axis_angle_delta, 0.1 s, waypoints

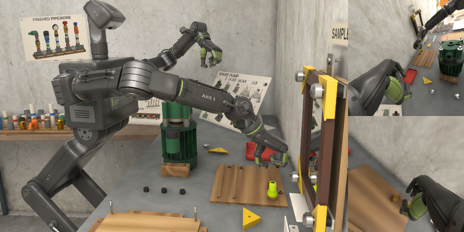R 672 -120 79, 0 0 -100, 96 29 0, 10, tips 17 29 107, 18 65 108, 6 44 74, -10 40 66, -22 39 59. L 372 297 337, 0 -26 -97, -82 55 -15, 8, tips 18 -30 106, 18 -64 108, 6 -44 74, -10 -40 66, -22 -39 60. Base. Camera 723 -1034 487, -36 90 -25, 93 36 -5

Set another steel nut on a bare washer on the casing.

right position: 2.8 -0.8 -2.5; rotation: 0.03 -0.08 -1.00 4.6; thumb: 0.0 0.0 0.0; index: 0.0 0.0 0.1; middle: 0.0 0.0 -0.1; ring: 0.0 0.0 -0.1; little: 0.0 0.0 0.0
left position: 0.0 0.0 0.1; gripper: 0.9; thumb: 0.0 0.0 0.0; index: 0.0 0.0 0.0; middle: 0.0 0.0 0.0; ring: 0.0 0.0 0.0; little: 0.0 0.0 0.0
base: 0.0 0.0 0.0
